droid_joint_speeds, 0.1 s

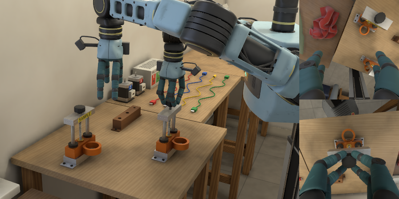R joints 103 33 -93 121 -79 88 -154, 352 -57 1034, -1 0 -100, 47 88 0, 8, tips 19 -12 130, 19 12 130, -19 12 130, -19 -13 130. L joints 121 24 -110 77 -61 91 -42, 524 111 1131, 0 0 -100, 0 -100 0, 112, tips 19 66 131, 19 -66 131, -19 -66 131, -19 66 131. Torso joints 721. Base. Camera 404 1100 1477, 1 -93 -36, -100 -3 4

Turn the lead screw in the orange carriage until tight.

[0.15, 0.00, -0.13, 0.01, 0.08, -0.11, 1.93, 1.00, 0.000, 0.000, 0.000, 0.000, 0.000, 0.000, 0.000, 0.000, 0.000, 0.000, 0.000, 0.000, 0.00, 0.00, 0.00, 0.00, 0.00, 0.01, 0.00, 0.00, 0.000, 0.000, 0.000, 0.000, 0.000, 0.000, 0.000, 0.000, 0.000, 0.000, 0.000, 0.000, -0.003, 0.000, 0.000, 0.00]
